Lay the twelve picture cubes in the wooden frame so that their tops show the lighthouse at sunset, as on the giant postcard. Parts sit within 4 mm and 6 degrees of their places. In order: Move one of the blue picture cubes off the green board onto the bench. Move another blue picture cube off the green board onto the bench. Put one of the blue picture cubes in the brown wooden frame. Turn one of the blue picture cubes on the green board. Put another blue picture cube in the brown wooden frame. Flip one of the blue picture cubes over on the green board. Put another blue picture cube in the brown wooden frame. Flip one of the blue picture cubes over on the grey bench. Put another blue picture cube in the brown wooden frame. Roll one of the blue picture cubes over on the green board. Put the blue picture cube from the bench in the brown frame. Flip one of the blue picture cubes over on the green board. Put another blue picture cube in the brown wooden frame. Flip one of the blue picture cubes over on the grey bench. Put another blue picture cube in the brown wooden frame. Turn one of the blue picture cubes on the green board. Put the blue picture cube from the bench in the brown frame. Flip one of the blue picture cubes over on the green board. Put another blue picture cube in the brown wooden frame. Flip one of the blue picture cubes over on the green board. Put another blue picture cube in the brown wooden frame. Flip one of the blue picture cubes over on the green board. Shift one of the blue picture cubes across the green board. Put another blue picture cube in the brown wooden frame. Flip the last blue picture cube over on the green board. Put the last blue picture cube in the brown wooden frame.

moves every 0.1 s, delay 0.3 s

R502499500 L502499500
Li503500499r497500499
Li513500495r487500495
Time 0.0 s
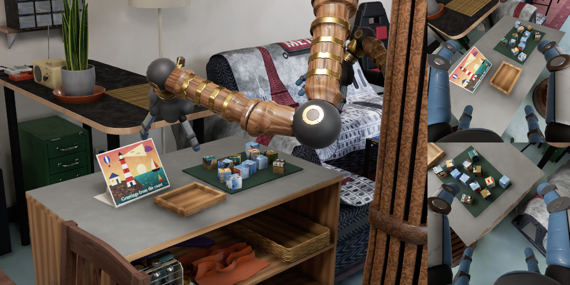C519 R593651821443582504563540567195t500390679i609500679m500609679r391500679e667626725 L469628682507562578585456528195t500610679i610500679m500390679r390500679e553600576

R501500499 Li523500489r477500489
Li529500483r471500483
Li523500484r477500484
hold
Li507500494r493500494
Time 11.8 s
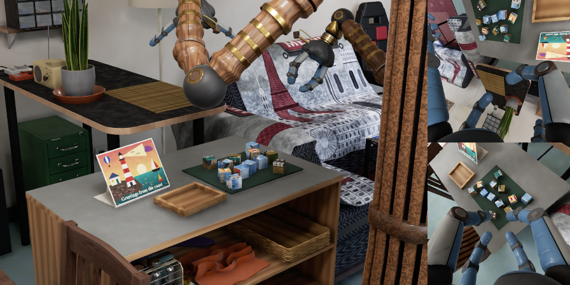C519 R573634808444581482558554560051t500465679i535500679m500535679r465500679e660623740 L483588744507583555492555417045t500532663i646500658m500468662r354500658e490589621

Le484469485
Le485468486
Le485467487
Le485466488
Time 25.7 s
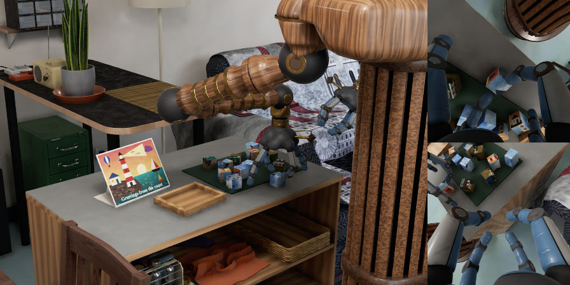C519 R605679821438577486558558557051t500465679i535500679m500535679r465500679e671678744 L552702754500600500555500417043t500531663i622500674m500468663r379500674e467623695

L489484511506530490500t500499500r494500495e482483481
L487487512509533490500i503500497e482488476
L487488512512534490500i501500499r498500498e481483475
L487488512514534491500i501500499e482481476
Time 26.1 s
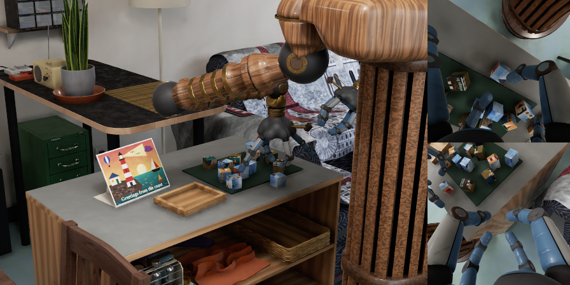C519 R605679821438577486558558557051t500465679i535500679m500535679r465500679e671678744 L550692756506600502538499408047t500534663i642500661m500467663r357500660e462617692

L487487512516533493500i504500496
L488488511518532495500
L488488511520531496500i503500497
L488488512523531498500i504500496e491500472
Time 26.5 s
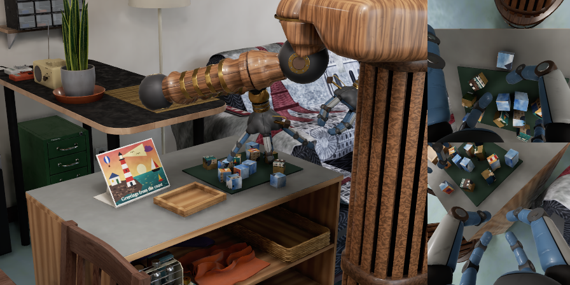C519 R605679821438577486558558557051t500465679i535500679m500535679r465500679e671678744 L545687762523597511488514402046t500533663i643500660m500467663r354500658e454609682

L488488512525530500500i504500496e492500472
L488489512526530503500e492492478
L488491513527531508500e493488485
L487493514528532512500e495490489
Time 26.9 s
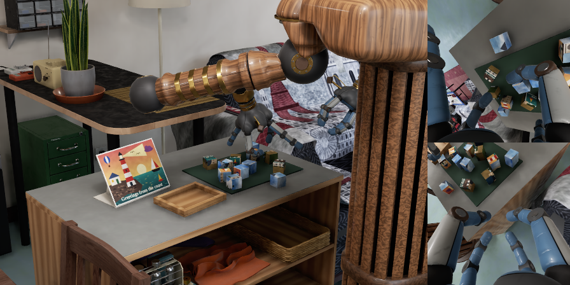C519 R605679821438577486558558557051t500465679i535500679m500535679r465500679e671678744 L541682767535591522451538422046t500533663i643500660m500467663r354500657e450608670

L487498516525535520500e498493501
L486505517521537528500
L487512519514540533500
L487515520508541535500
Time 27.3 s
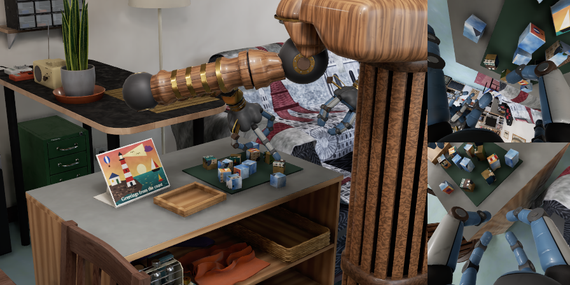C519 R605679821438577486558558557051t500465679i535500679m500535679r465500679e671678744 L535678775543582539417553480046t500533663i643500660m500467663r354500657e447604662

L488515520502541532500
L488515518498540528500e523461559
Re500498501 L488514517496539524500e525469553
L489512515494537519500
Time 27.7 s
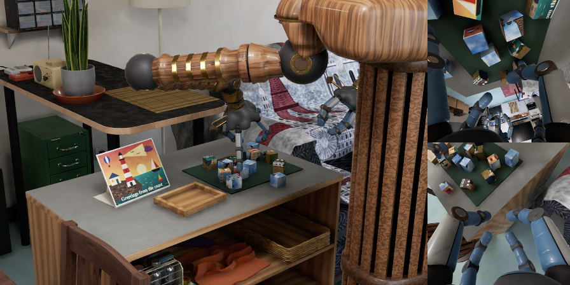C519 R605679821438577486559558557051t500465679i535500679m500535679r465500679e671678744 L527683783527589537411509544046t500533663i643500660m500467663r354500657e448591677

L489512514492536516500
L489512514491535513500
L490512514490533510500e526504534
L492510511491528506500e522507527
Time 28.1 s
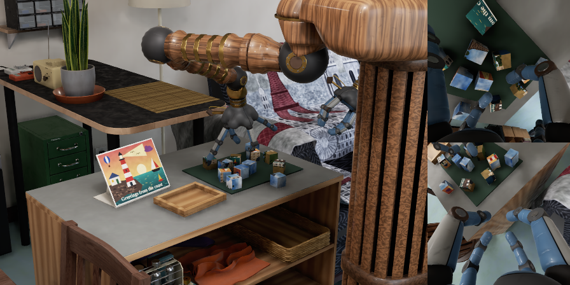C519 R605680821438577486559558557051t500465679i535500679m500535679r465500679e671678744 L521690790510597520453487587046t500533663i643500660m500467663r354500657e458578699

L495506508494520503500e515507517
L497503503497511502500
L498500500499504501500
hold
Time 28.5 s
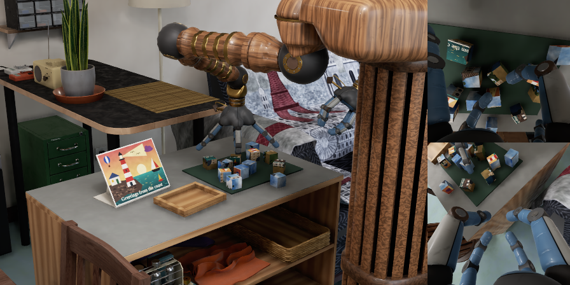C519 R605680822438577486559558557051t500465679i535500679m500535679r465500679e671679745 L517695796502600503502497600046t500533663i643500660m500467663r354500657e468578713

hold
hold
L500502500500499501500
L500506500500498501500
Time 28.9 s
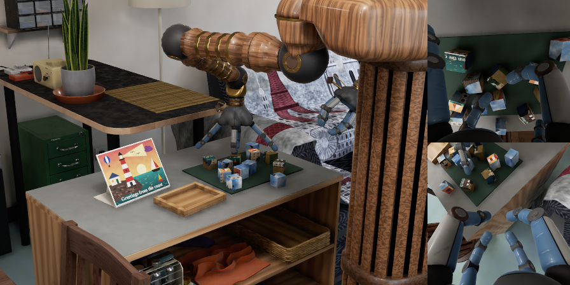C519 R605679821438577486558558557051t500465679i535500679m500535679r465500679e671678744 L516696797501600500513500599046t500533663i643500660m500467663r354500657e470579715

L500510499
L500512499501499500500t500498500i503500497m500503500
L500511499501499500500t500493500m500505500
L500507499t500491500m500505500
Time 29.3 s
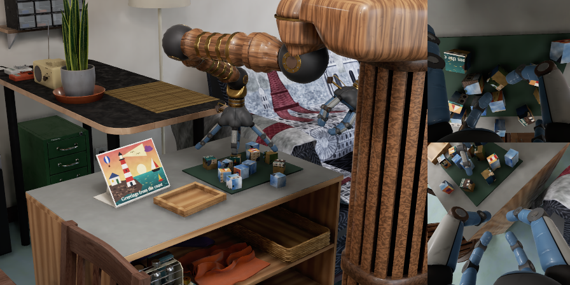C519 R605679821438577486558558557051t500465679i535500679m500535679r465500679e671678744 L516697798500600500511500599046t500533663i643500660m500467663r354500657e470580716

L500503499t500494500i503500497m500505500
Lt500499500m500502500
Lt500498498i503500498m500504498r502500502
Lt500497497i500500499m500505496r507500506
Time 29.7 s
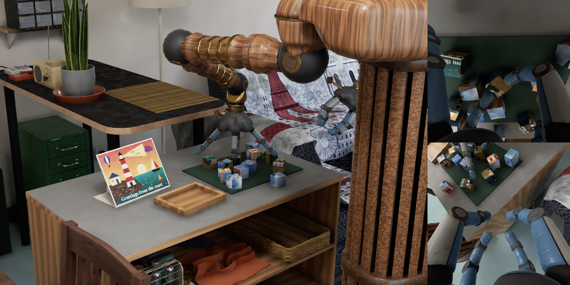C519 R605679821438577486558558557051t500465679i535500679m500535679r465500679e671678744 L516702798500600500510500600036t500527663i643500661m500471663r354500657e471583716

Li498500502
L500499499t500496498i493500505m500505497r508500506
L500494498i492500506m500505498r507500506
L500487498500499500500i496500503r507500505e501492502
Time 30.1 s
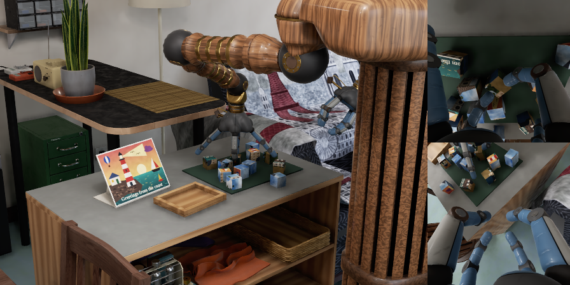C519 R605680821438577486558558557051t500465679i535500679m500535679r465500679e671678744 L516702798500600500510500600034t500526663i642500661m500472662r357500661e471584716

L502475498500497500500t500496498i501500499m500506497r507500505e500484501
L507467497500494500500i503500498m500507496r503500502e499482500
L516469493500486500500t500495497i501500499m500508496r506500503e502482502
L526478489500477500500i500500499m500509495r507500504e505487505
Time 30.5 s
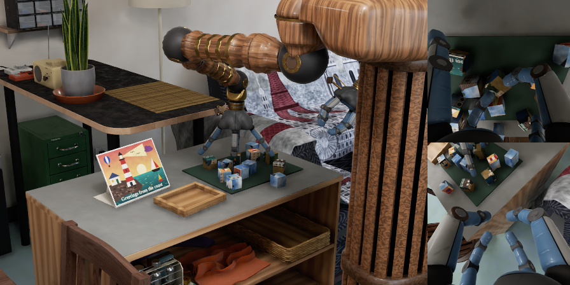C519 R605680822438577486558558557051t500465679i535500679m500535679r465500679e671678744 L516699798499600500509500600033t500525663i632500669m500472662r366500667e471581716

L534488488500471500500t500494496i498500501r508500505e508493508
L537496487499467500500i494500504r509500505e512496512
L539500485499465499500i492500505e514499514
L539499485500465499500
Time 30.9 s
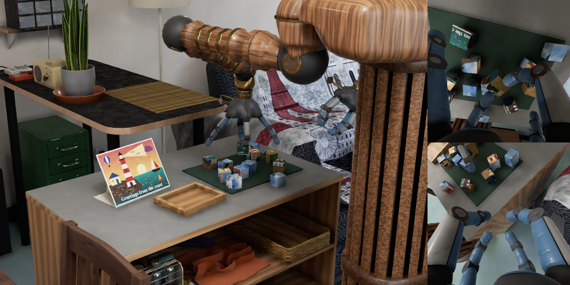C519 R605679821438577486558558557051t500465679i535500679m500535679r465500679e671679744 L524687795499600501482499598033t500525663i631500669m500473663r373500672e471573716

L540499485500465500500r504500501
L540499484499464500500i496500502r503500501e515503514
L540499485499464499500e517502515
L539500485500465500500e518502515
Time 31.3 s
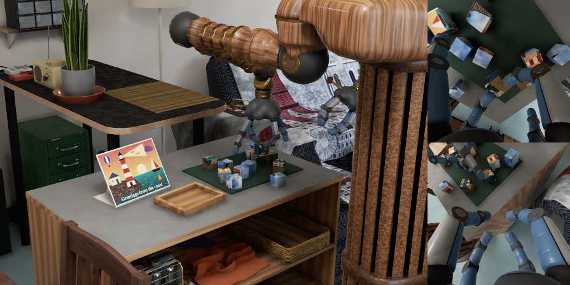C519 R605679822438577485558558557051t500465679i535500679m500535679r465500679e671678745 L541687789499600500435499576033t500525663i624500673m500473663r381500676e475571721

L540503485500465500500i497500501r501500501e520506516
L540505485500465499500e519509515
L538511485500466499500i497500501e520514515
L535519486500468500500i496500501e521519515
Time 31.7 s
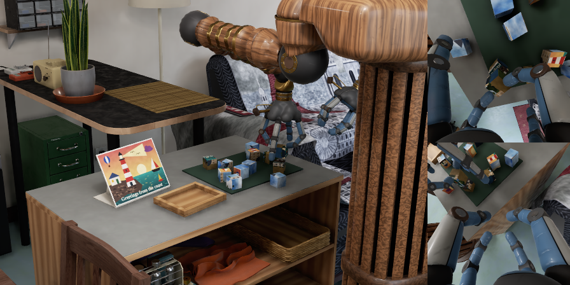C519 R605680821438577485558558557051t500465679i535500679m500535679r465500679e671678744 L559687783499600500405499531033t500525663i621500675m500473663r383500676e483571727

Re500499503 L527524489500475500500e518522512
L516524493500484499500m500508496e512522507
L507521496500492499500t500497498i501500500m500504498e506518503
L502517497501497500500t500501500i502500499m500500499e505515502
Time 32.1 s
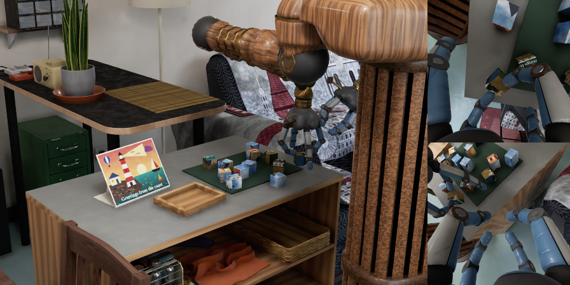C519 R605680821438577485558558557051t500465679i535500679m500535679r465500679e671678744 L576694777499600499402499481033t500525663i616500677m500473663r384500677e492576734

L500510497m500499500e503510501
Lt500502500i501500500m500498500e500503500
Lt500504500i503500499m500496500r498500499
L500499499t500506500i505500498m500495500r494500497
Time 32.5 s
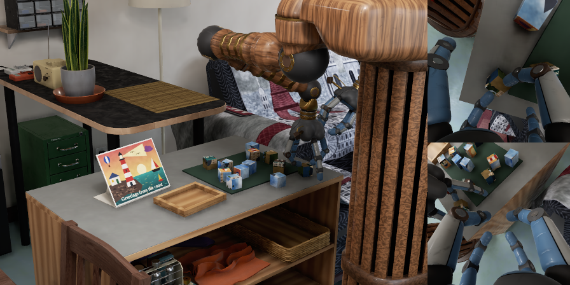C519 R605680821438577485558558557051t500465679i535500679m500535679r465500679e671678744 L579702776500600499405499470033t500525663i616500676m500473663r384500677e496583736

L500495499i515500492r483500491
L500489499t500503500i519500488r483500490
L497482498500499498500i518500488r484500489
L492476497501496496500i514500490r487500490e483488490
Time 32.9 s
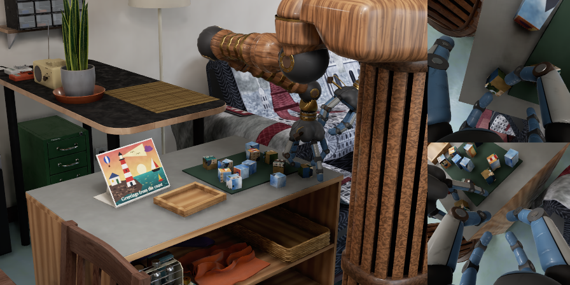C519 R605679822438577486558558557051t500465679i535500679m500535679r465500679e671678744 L579703776500600500405499470043t500531663i620500675m500469662r381500676e496584736

Re500499501 L483478496503492491500i509500493r488500491e465491476
L475484494505487485500i505500495e447501460
L468489492507484482500i503500498r496500496e440502449
L466492491509483481500e441507441
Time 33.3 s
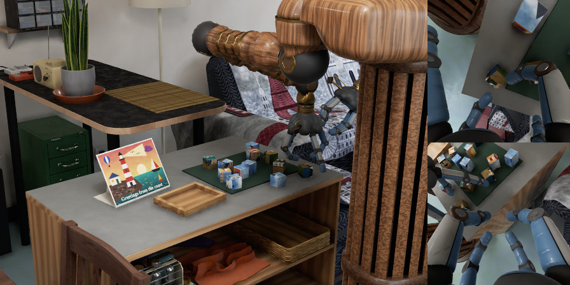C519 R605680822438577486558558557051t500465679i535500679m500535679r465500679e671679745 L577695776504600501406504466046t500532663i642500661m500467663r361500663e492580734

L467492491509483481500r499500499e445518434
L469492491509483481500r497500497e451524430
L470493491510483482500r497500497
L469493491511484483500r495500496e466532424
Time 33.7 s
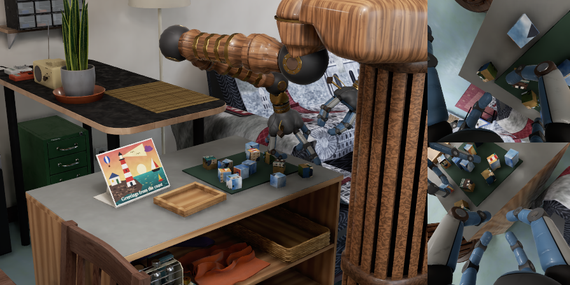C519 R605679821438577486558558557051t500465679i535500679m500535679r465500679e671679745 L564690774527595517421532447046t500533663i646500657m500467663r358500661e468580713

L469492492512484484500r497500497e474523428
L469494491510483487500e483523434
L468497490505482492500r495500496e491533438
L466501492498480498500r495500496e497531454
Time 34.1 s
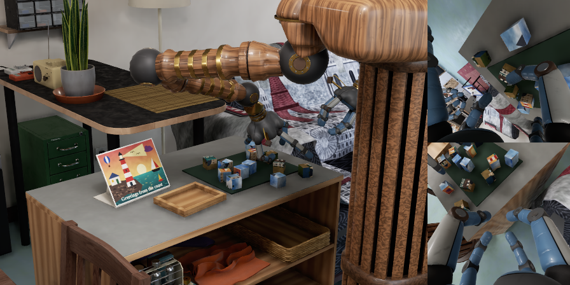C519 R605679821438577486558558557051t500465679i535500679m500535679r465500679e671678744 L551686771544581539448558438046t500533663i646500658m500467663r358500661e450591681

L466506493489480504500
L467509494482480509500
L467510496478480510500
L467511495476480509500
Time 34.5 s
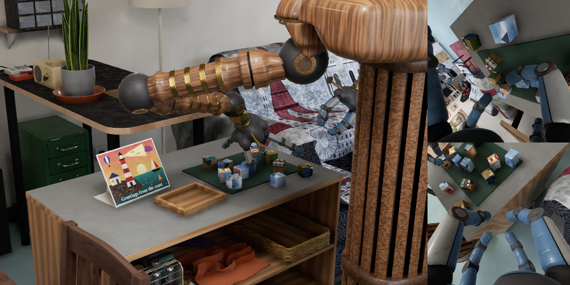C519 R605679821438577486559558557051t500465679i535500679m500535679r465500679e671678744 L536685768537576554472564428046t500533663i646500658m500467663r355500659e445603655

L466511495475480509500e505475543
L466511495476480508500e508478543
L468510496477481506500e510484540
L474508496480484504500
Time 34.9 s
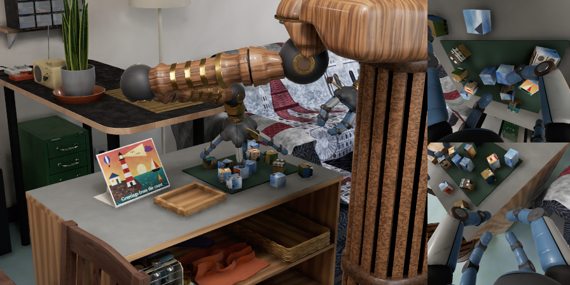C519 R605680822438577486559558557051t500465679i535500679m500535679r465500679e671678745 L522690765516592537489539408046t500533663i646500658m500467663r354500657e445599663

L482504497486489503500
L490502498491494502500
hold
L500499499
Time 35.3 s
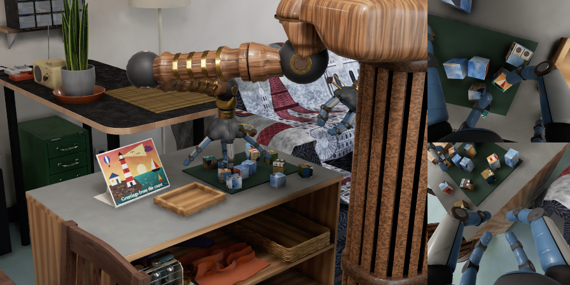C519 R605680821438577486559558557051t500465679i535500679m500535679r465500679e671678744 L507696762502600505516505401046t500533663i646500658m500467663r354500657e448592676

hold
hold
hold
R499499499501499500500 L500502500
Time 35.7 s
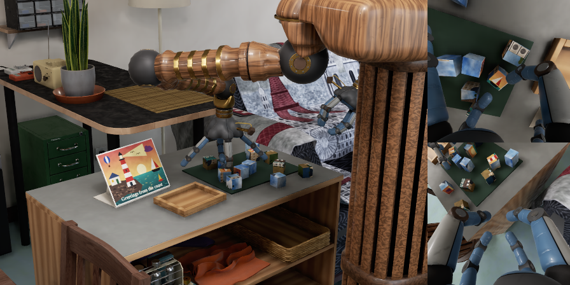C519 R605679821438577486559558557051t500465679i535500679m500535679r465500679e671678744 L505696762501600500519499402046t500533663i646500658m500467663r354500657e449592680

R498499499502497501500e505498503 L500505499500500501500
R497500498503496501500 L501509499
R498500498503496501500e507498503 L501512499t500499500m500502500
R496500498504495501500e510496504 L501511499t500493500m500505500
R495500498505493501500e512495506 L500507499501500501500t500491500
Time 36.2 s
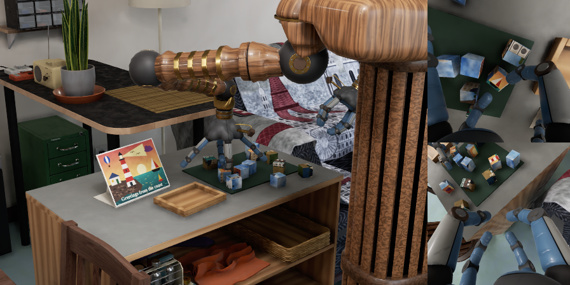C519 R604679821438577485556557559051t500465679i535500679m500535679r465500679e672678745 L505698762500600500519499402046t500533663i646500658m500467663r354500657e450592680

R494500498507490501500e512495507 Lt500494500m500505500
R493500498509488502500e512494507 L501500499t500501500m500505500
R491500497509487503500e513494507 Lt500499499m500502499r501500501
R490501497509487503500e514493509 Lt500496497i495500504m500505496r504500503
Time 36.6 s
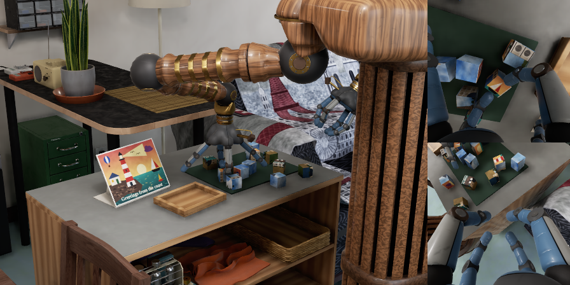C519 R602680821438577485550553568051t500465679i535500679m500535679r465500679e676677746 L505702762499600500519500402035t500526663i646500658m500471663r354500657e450595681

R488501496511484503500e517490511 Li492500506m500503497r506500505
R487501496513481504500e514490511 L500499499i492500506m500504498r507500506
R486502496514480504500e506493510 L500493498500501500500i493500505r508500506
R485502496514480504500 L499485497500504500500t500496498i495500504m500505498r508500506
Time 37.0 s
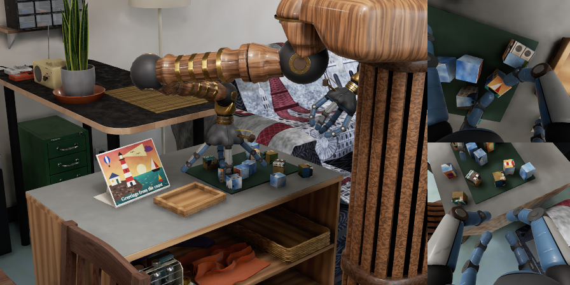C519 R598681820439577483532544584051t500465679i535500679m500535679r465500679e682675748 L505702762499600500519500402034t500526663i643500659m500472662r356500660e450595681

R483501495515478505500 L497473493500514500500t500496498i494500504m500506497r507500505
R482501495516476506500 L494466489500524500500t500495498i493500505m500507496r508500505e493470491
R482501495517475506500 L491471483500534500500t500495497i492500505m500508495r508500505e492469486
R482502495518474506500e497496508 L489481480500542500500i492500505m500509495r508500505e493476484
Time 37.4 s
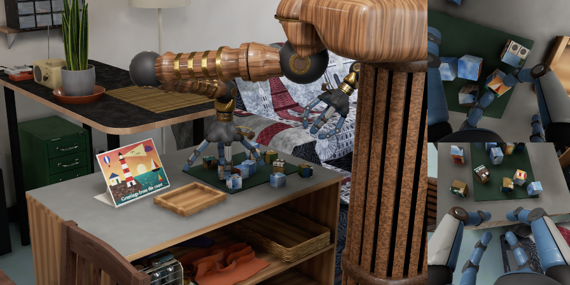C519 R591682818440577480501526597051t500465679i535500679m500535679r465500679e685672752 L504698761499600500514500401033t500525662i635500666m500472663r365500667e450593680

R481503495518474507500e498492512 L488491479499545500500t500494497i492500505r508500505e494483483
R480502495518473507500 L488496479499546500500i492500504r508500504e494486484
R478502495519471508500e498494510 L489499478499546500500i492500504e495487484
R478503494520470509500e494491515 L489499479499545500500i493500503e496487484
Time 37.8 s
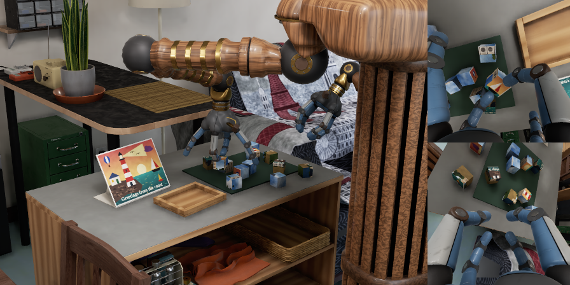C519 R584683816441577478467502594051t500465679i535500679m500535679r465500679e684670756 L501688755499600501468501405033t500525663i627500671m500472663r373500672e446581673

R477503494521469509500 L489499479499544500500r504500502e496487484
R477502495521468510500 L488499479500544500500e497486484
R477503494521468511500 L489500479500544500500e498486486
R476503494521468511500 L489499480500543500500e498487485
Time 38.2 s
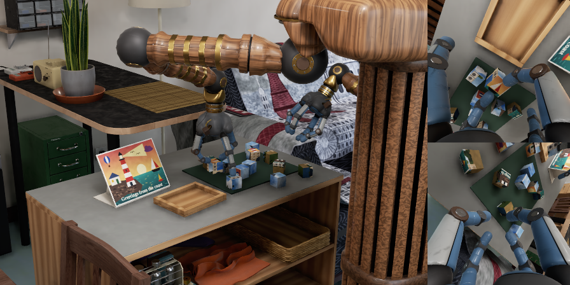C519 R574684814442577474432472568051t500465679i535500679m500535679r465500679e683666762 L496687746500600500414500449033t500525663i618500675m500472663r381500676e444574665

R476503493521467511500 L490499480500543500500e498488484
R478502495520469512500 L490499480499541500500e499490487
R479503495518471512500e483497508 L491500482499538500500e500489489
R485504496514478509500 L494503487500529500500e500494494
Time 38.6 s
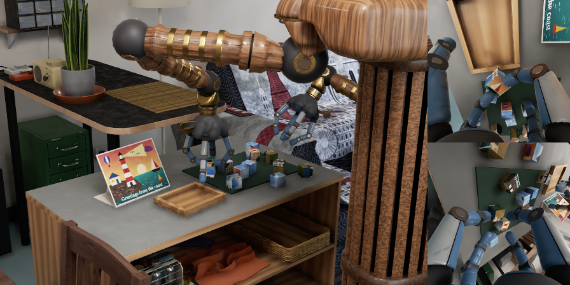C519 R562686811444577469418444508051t500465679i535500679m500535679r465500679e680661768 L490687736500600501402500521033t500525663i616500676m500472663r384500677e443568658

R491505496509487505500 L496507491500518500500e499501496
R497503499505495503500 L498505496500508500500e499503499
L501501498500502500500
R501499499500500500500
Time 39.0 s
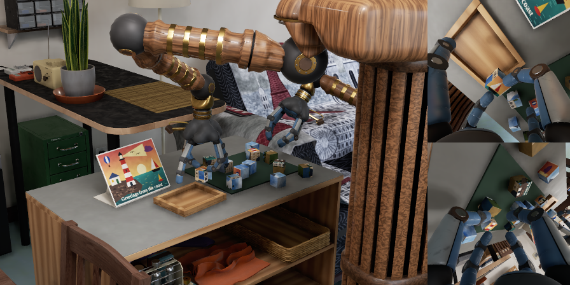C519 R554688809445576466431436466051t500465679i535500679m500535679r465500679e674659772 L486688730501600500423501564033t500525663i616500676m500472663r384500677e443563652

hold
hold
hold
R502499500 L501499500500501500500
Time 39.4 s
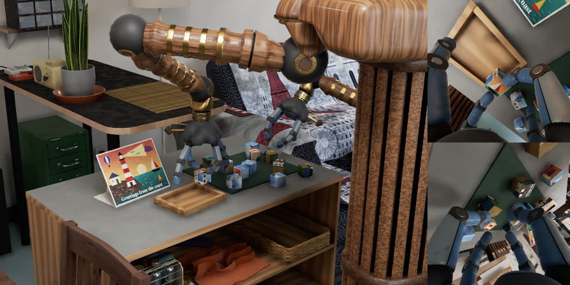C519 R553689809446577466435436460051t500465679i535500679m500535679r465500679e673659772 L486689729501600500428501570033t500525663i616500676m500472663r384500677e442564651

L502499500
hold
R502500499
hold
hold
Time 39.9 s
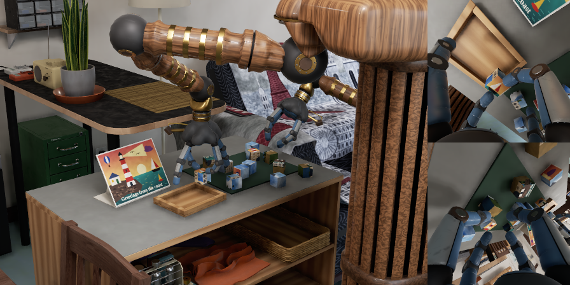C519 R553689809446577466435436460051t500465679i535500679m500535679r465500679e673659773 L486689729501600500429501570033t500525663i616500676m500472663r384500677e442564651

R501505499 L501501500500500501500
R500513500 L500504500
R500520500 L501508500501500501500
R501523499t500503500i497500500m500497500r503500500 L501511499
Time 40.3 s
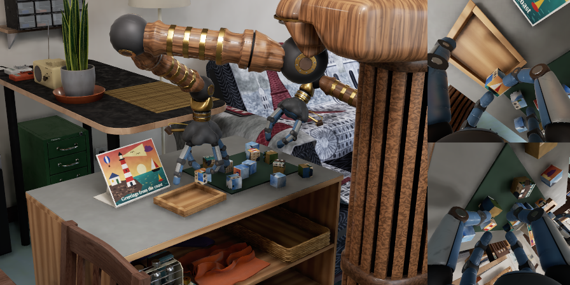C519 R553689809445577466435436460051t500465679i535500679m500535679r465500679e674659772 L486689729501600500429501570033t500525663i616500676m500472663r384500677e442564651

R501520498t500508500i491500500m500491500r509500500 L501513499
R501515499501500500500t500504500i497500499m500497499r503500499 L501512499
R501508500t500504498i493500497m500493497r507500497 L501511499
Rt500502500i497500500m500497500r503500500 L502510500
